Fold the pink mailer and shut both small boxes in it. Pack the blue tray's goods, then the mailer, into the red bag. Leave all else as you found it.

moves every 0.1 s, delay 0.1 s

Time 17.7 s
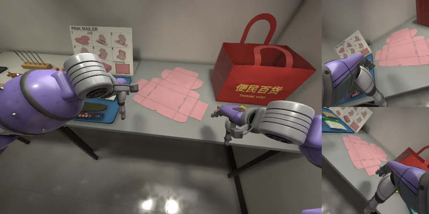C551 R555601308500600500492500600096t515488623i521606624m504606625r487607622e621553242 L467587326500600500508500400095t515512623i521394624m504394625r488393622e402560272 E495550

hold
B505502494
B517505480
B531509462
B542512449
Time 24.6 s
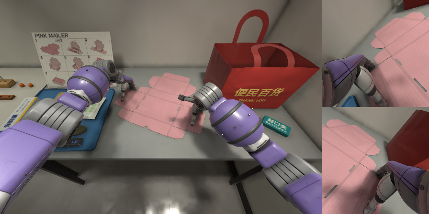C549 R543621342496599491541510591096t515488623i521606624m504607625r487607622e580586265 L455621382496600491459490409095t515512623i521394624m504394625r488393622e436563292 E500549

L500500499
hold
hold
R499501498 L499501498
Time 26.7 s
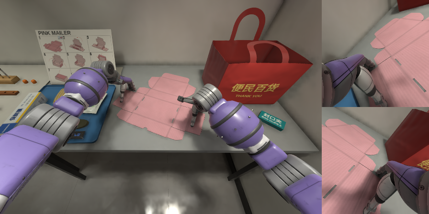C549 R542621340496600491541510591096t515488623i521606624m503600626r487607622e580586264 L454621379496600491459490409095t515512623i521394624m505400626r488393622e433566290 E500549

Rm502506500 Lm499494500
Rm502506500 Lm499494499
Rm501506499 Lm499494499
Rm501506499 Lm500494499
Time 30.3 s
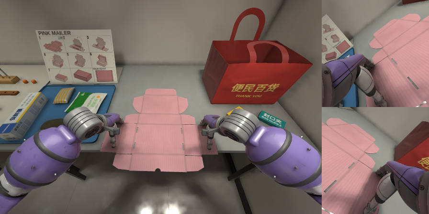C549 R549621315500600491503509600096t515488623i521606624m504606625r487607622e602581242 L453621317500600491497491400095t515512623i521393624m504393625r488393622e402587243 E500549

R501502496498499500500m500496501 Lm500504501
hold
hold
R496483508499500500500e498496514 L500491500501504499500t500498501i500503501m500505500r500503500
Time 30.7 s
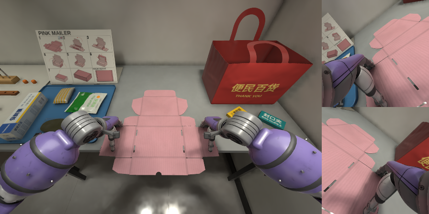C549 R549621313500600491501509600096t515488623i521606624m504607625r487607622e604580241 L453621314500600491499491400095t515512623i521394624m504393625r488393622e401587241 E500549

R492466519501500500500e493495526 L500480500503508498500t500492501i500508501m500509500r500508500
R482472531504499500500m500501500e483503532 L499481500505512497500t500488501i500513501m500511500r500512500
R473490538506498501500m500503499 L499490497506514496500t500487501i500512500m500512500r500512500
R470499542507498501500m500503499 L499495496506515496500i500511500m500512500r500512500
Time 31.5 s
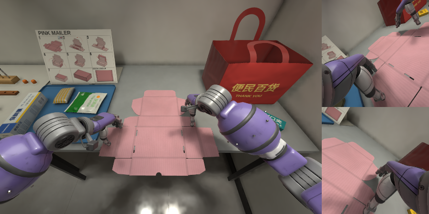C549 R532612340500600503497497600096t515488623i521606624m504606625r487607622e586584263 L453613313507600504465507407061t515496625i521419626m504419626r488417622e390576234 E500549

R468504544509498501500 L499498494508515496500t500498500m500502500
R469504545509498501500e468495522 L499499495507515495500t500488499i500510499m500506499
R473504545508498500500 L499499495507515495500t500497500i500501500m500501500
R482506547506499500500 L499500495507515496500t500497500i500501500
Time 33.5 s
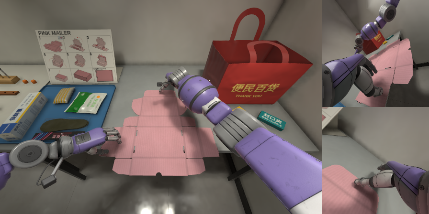C549 R513618389498598521493479598070t577545609i524628612m504632619r486622616e550570289 L453617301531593521423537448044t515484624i521423625m504424625r488422622e376552227 E500549

Rt485524484m501508492r498511491
Rt492508495i500499500m500503497
Rt498501501i498480510m500487509r500497502
Rt500498503i497457510m500461517r502476512
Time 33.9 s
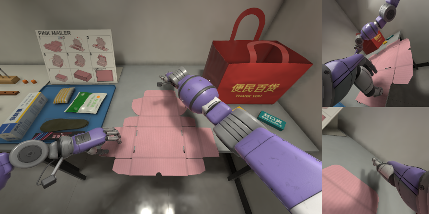C549 R513618389498598521493479598031t562600576i526639602m505652603r483641602e550570289 L453617301531593521423537448044t515484624i521423625m504424625r488422622e376552227 E500549

Rt501497503i497452501m500443508r503453511
Ri499467493m500454498r503451500
Rt503497501m500476494r502465492
Ri500494496m500491496
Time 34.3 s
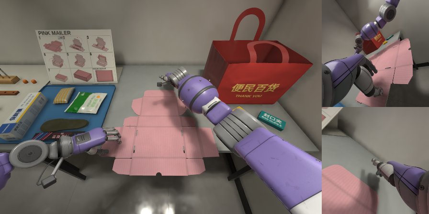C549 R513618389498598521493479598000t562598579i523587609m504595616r486594613e550570288 L453617301531593521423537448044t515484624i521423625m504424625r488422622e376552227 E500549

Rt502498501i500497498m500495497
hold
R500505500 L500503499
R500511499 L500507499
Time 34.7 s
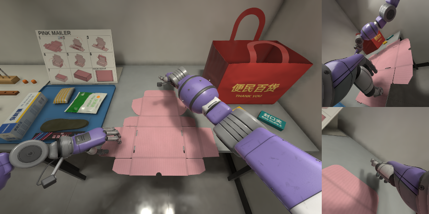C549 R513618389498598521493479598000t564596580i523581605m505585611r487579606e550570288 L453617301531593521423537448044t515484624i521423625m504424625r488422622e376552227 E500549

R499515499 L500508499e501504500
R499515499 L500507498
R499515499 L500505498
R499515499 L500504499
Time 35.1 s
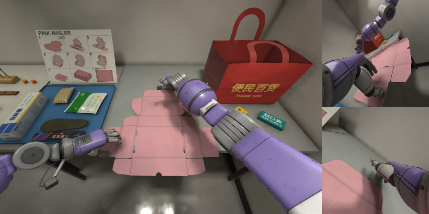C549 R513624389499598521493479598000t564596580i523581605m505584611r487579606e548571288 L453619300531593521423537448044t515483624i521423625m504424625r488422622e377554226 E500549

R500511495
R501505489
R501501486
R500500485 L501501500t500503501
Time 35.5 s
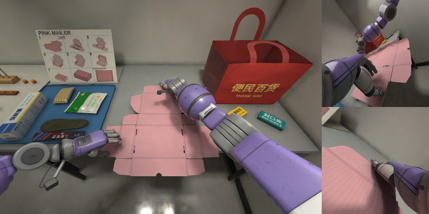C549 R513628387499598521493479598000t564596580i523581605m505584611r487579606e548574286 L452620300531593521423537448042t515481624i521423625m504424625r488422622e377554226 E500549

R500500490e511506495 L502494505
R500501496 L504484513t500503501
L510478524499501501500t500501500
L516479533498502503500t500499500
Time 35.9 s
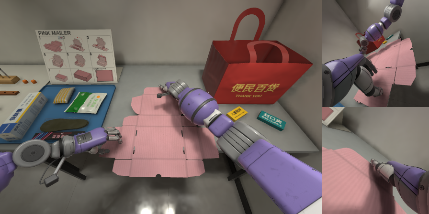C549 R513628382499598521493479598000t564596580i523581605m505584611r487579606e553577283 L453616303531593521423537448045t515484625i521423625m504424625r488422622e377553228 E500549

L521488540498504505500
L524499543496506508500
L527504546495507509500
Rm501500500 L528505545496506509500
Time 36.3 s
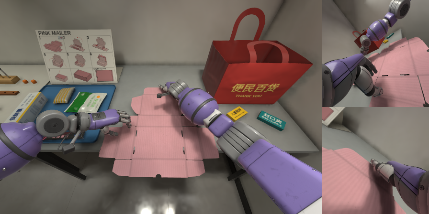C549 R513628382499598521493479598000t564596580i523581605m504584611r487579606e553577284 L462612319524596515417529451045t515484625i521423625m504424625r488422622e386567243 E500549

L528505544496506509500
L528505545496507510500
L527505544496507510500
L528505544496507509500
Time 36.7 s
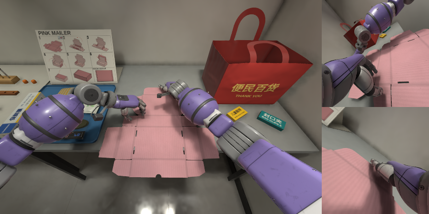C549 R513628382499598521493479598000t564596580i523581605m505584611r487579606e553577283 L474614338512599506410513459044t515483625i521423625m504424625r488422622e404574267 E500549

L522510535497506507500
Rm499500500 L514516522499503505500
L506520511500501503500
L501521504m500499500
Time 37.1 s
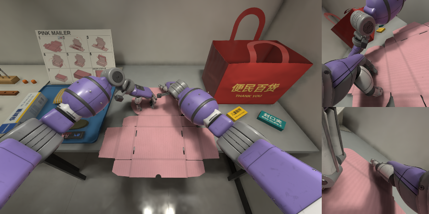C549 R513628382498598521493479598000t564596580i523581605m505584611r487579606e553577283 L483619352501600500406501467044t515483625i521423625m504424625r488422622e423571283 E500549

R499496500498501500500 L499517500
R498492500496503500500 L498515499
R498486498495503500500i500499499 Lt499499499m500496501
R498480493494501500500 Li500499501
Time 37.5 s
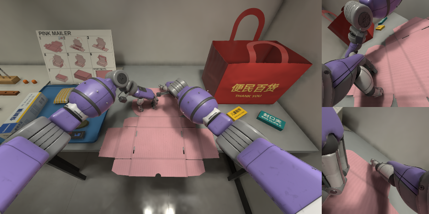C549 R513627382499598517495483598000t564596580i523581606m504584611r487579606e552576285 L484622355500600501406500467044t516485625i521424625m504426624r488422622e426571285 E500549

R499479488494500500500i500500498 Lt499498500m500495502
R500482484494500500500r500499499 Lt499497500m500494502
R500487482493500499500 Li499498501
R500492480492500499500i500497498 Lt498497500m500495501
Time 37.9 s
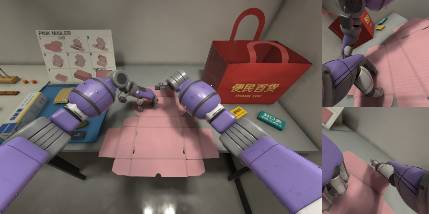C549 R512619376499600508497492600000t564596580i523582605m504584611r487579607e555576285 L484622354501600501406501467045t516485624i522424625m504424625r488422622e426572284 E500549

R499497478492500500500 Lt499497500i499498500m500496501
R500502478492500500500r500498499
R500507479493500499500 Lt498496500i498498500
R500512481494500499500i500496500
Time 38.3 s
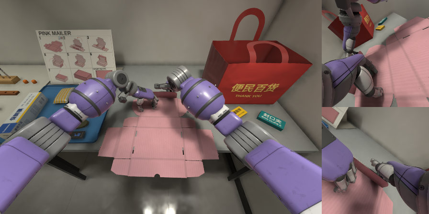C549 R512617367499600497496503600000t564596580i523582604m504584611r487579606e558577283 L484622354501600500406501467046t516484624i522423625m504422625r488422622e426572284 E500549

R500512487
Rm501498500
R500500509502500500500 Lt498496501m499498501
R500493524506499500500m501496500r500501500
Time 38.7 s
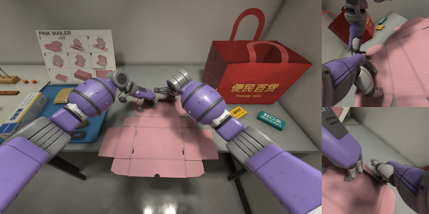C549 R512620361500600493497507600000t564596580i523579604m504587611r487578605e559580281 L484622354500600501406501467046t515484624i520423625m504422625r488423622e426572284 E500549

R501496535509499500500i500500501e493488510 Li500499501
R501507537511500500500i500501501e490491508 Lm500499501
R500511537512501501500m500501500e486493507
R500508536511500501500i500501500 Li501499500
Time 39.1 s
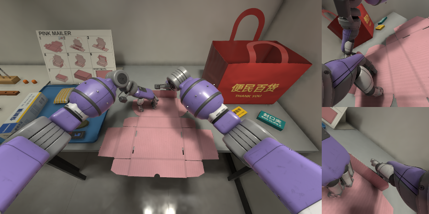C549 R512619374500600504496496600000t564596580i523579605m505583611r487578605e556576285 L484622355500600500406500467045t516484625i520423626m504422626r488423622e427571285 E500549

R500489526508500500500i500501500 Lt497496499m500500501
R500467512i500501500
R501469504 Lm499500500
R501487502
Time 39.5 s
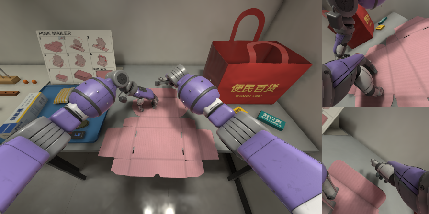C549 R512613384500599515496485599000t564596580i523580605m505584611r487578605e552572288 L484622355500600501406500467046t516484625i521423626m504422626r488423622e427572285 E500549

hold
Lt497495499
Lt496495499m500501500
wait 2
R499502503 Lt496494500i501499500
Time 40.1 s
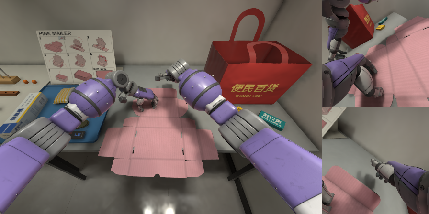C549 R513610384500599516496484599000t564596580i523580605m505584611r487578605e553571289 L484622355501600501406501467046t516484624i521423625m504422625r488423622e426572284 E500549

hold
hold
Lm500502500
Lt495494499
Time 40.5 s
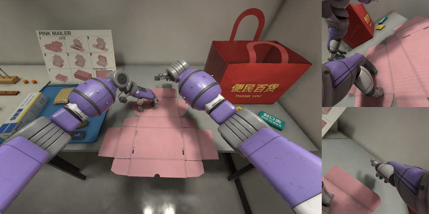C549 R512610385500599516496484599000t564596580i523580605m505584611r487578605e553571289 L484622355500600500406500467046t516484624i521423625m504422625r488423622e427572285 E500549

Ri500500501
Rt509489507i499503507m499495499r500499500
Rt511459526i496512516m499480495r501487496 Lt495493499i500499500
Rt492429540i494520517m500469481r501474486 Lm501503500
Rt452413535i494517510m502468467r503466472
Rt444433518m501480471r503475470
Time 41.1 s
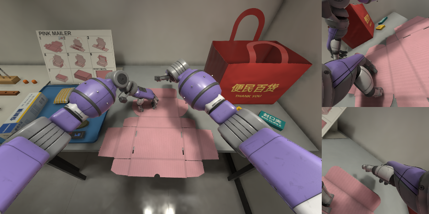C549 R512610385500599516496484599008t574557606i519595622m505564603r487564600e553571289 L484622355500600501406500467046t516484624i521423625m504422625r488423622e427572285 E500549

Rt463465503i498504500m501492484r502489477
Rt487484497 Lt494493500i500500501m500502501
Rt492493498r500500495
hold
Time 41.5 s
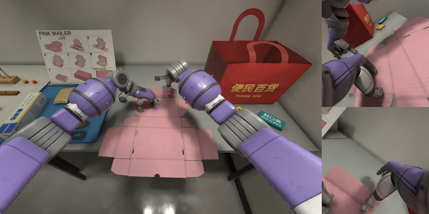C549 R512610385500599516496484599068t521491624i516605624m506544575r490540568e553571289 L484622355500600500406500467045t516484624i521423625m504423625r488423622e427572285 E500549

R508501496499497500500t496507501i500496502 Lt498492500i500505500m500506500r500505500
R524498483497492501500t499512501i499490501 Lt499492499i500505499m500503499
R537496474495488501500t500515501i500488501 Lt501478495i500513497m500507498
R540496470494486500500t500512500i500488500 Lt502466490i499519495m500508497r500502500
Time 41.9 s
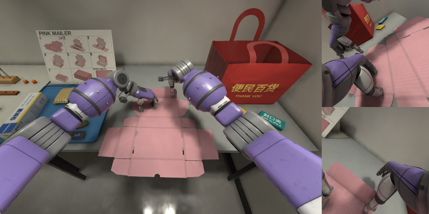C549 R517609381498599514491486599062t515495624i515600625m506544575r490540566e559573286 L484622355500600500406500467042t516483625i521424626m504427625r488426622e427572285 E500549

R540496470494486500500t500506500i500493500e550500482 L500504499
R540496470494487500500t500509500i500490501m500500499r500500499e547495481 L503484500499498497500t501480494i500507499m500505499
R540495469494487500500t500502500i500499500m500499500r501500500 L504468504498493495500t498521506i501488504m500494503
R539494468494486501500t500503500i500498500r500500501 L505473507497488494500
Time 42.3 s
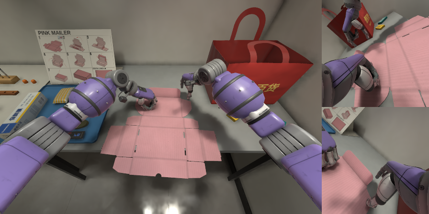C550 R534607366497600506471494596043t515508625i515587626m506544574r490540566e581573277 L484620354500600499406500466000t517453617i520441622m504435623r488428622e426571284 E500549

R531498472495489501500t501513499i501487499m500500498r500500498 L506487507496488494500i500490502
R516499486497495500500t500502500i500498500m500501500r499500500
Rt500496500
Rm500500501r500500501
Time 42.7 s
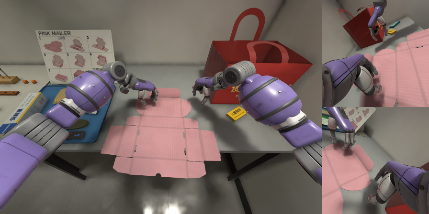C549 R546606356496600500458499591029t516517624i516578626m506544573r490540565e593571270 L487612356508600495412505453032t515477624i521429625m504429625r488428622e425569285 E500549

R500500500500500500500 L500500500
R503500494500499500500 L501498501499498499500
R507501484499498500500 L503496503498495497500
R509502478498497500500 L504495504498493497500
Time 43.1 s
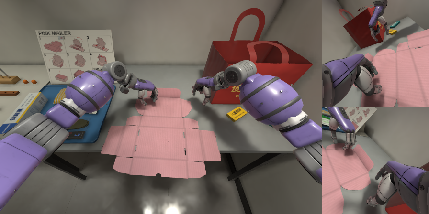C549 R547606355496600499457499590040t515509625i515584626m506544574r490540566e594571269 L487612357509599495413505452033t515477624i521429625m504429625r488428622e426569285 E500549

R510503477498497500500 L504495504498492497500
R508506471499498500500 L505494506497490495500
R504510460 L507492508495487493500
R502512452 L508490510495485493500
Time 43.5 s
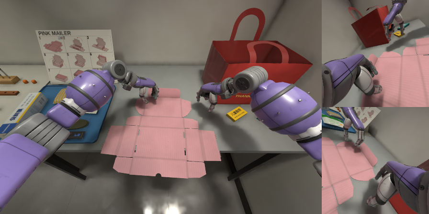C549 R551607344496600497454501589040t515509625i515584626m506544574r490540566e601571261 L489609359515598492420508441033t515477624i521429625m504429625r488428622e426570285 E500549

R502513451 L509490510495484493500
R501515451 L509490510495484493500
R501515453 L509490509495485493500
R501516461 L508491511495485493500
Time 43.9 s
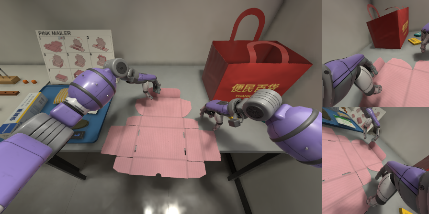C549 R551613322496600498454500589040t515509625i515584626m506544574r490540566e611570244 L493605363528595489437510423033t515477624i521429625m504429625r488428622e429570286 E500549

R501519475 L507494513495484493500
R501521488 L506497515495484493500
R500521496 L505499517495484493500
R500516499 L504499519495484493500
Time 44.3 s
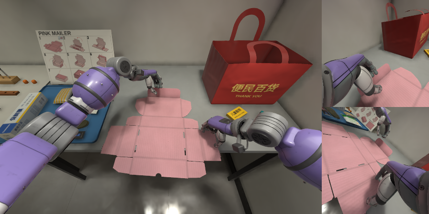C549 R552620310496600497454501589040t515509625i515584626m506544574r490540566e615568234 L497602368541591490458509410033t515477624i521429625m504429625r488428622e432570287 E500549

L504500519495485493500
R501509499i500503500 L505501519495485493500
L505501520495484493500
Rt499500500 L509508516496487494500
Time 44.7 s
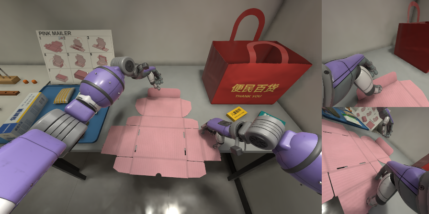C549 R551622311496600498453500588039t516509624i515582625m506544574r490540566e614569234 L500601377553585493481504402033t515477624i521429625m504429625r488428622e438569289 E500549

Rt499501500i499504500 L515519511498490496500
L518527505499494498500
L518527500
Ri500505500 L518526498
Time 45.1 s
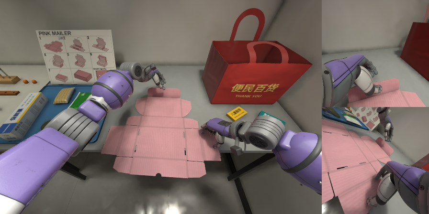C549 R551622311496600498453500588039t515509624i515583625m506544574r490540566e614569234 L505608382559581498496500400033t515477624i521429625m504429625r488428622e446570290 E500549

L516523498
L511517498
Ri500505500 L505507500
Ri500506500
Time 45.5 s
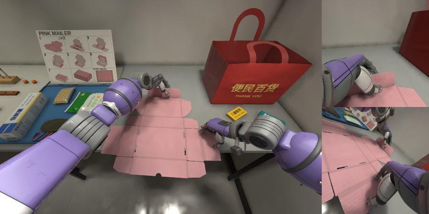C549 R551622311496600498453500588039t515509624i515583625m506544574r490540566e614569234 L512617380559581498497500400033t515477624i521429625m504429625r488428622e452572289 E500549

L500500501
Lm500501499
Lt500496500i500504500m500505499r500505500
Ri500507500 Lm500505500
Li500504500r500505500
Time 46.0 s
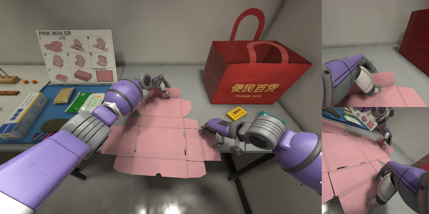C549 R551622311496600498453500589039t515509624i515583625m506544574r490540566e614569234 L512617380559581498497500400031t515477624i521430625m504430625r488429622e452572289 E500549

Lt500497500i500504500m500504500r500505500
Ri499507500 Lt500497500i500504500m500505500r500505500
Rt498500501 Li500504500r500505500
Ri499508501 Lt500497500i500504500m500504500r500505500
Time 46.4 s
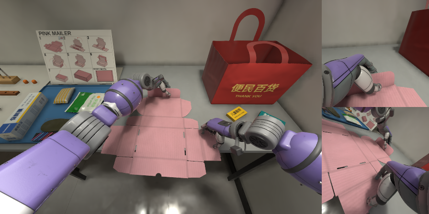C549 R551622311496600498453500589039t515509624i515583625m506544574r490540566e614569234 L512617380559581498497500400021t515472624i521435625m504436625r488437622e452572289 E500549

Lt500497500i500504500m500505500r500505500
Rt499501500i500502500 Lt500497500i500504500m500505500r500505500
Rt500509499i501491499m500500499r500500499 Lt500496500i500505500m500505500r500505500
Rt501522497i502477497m500500497r500500497 Li500505500m500505500r500505500
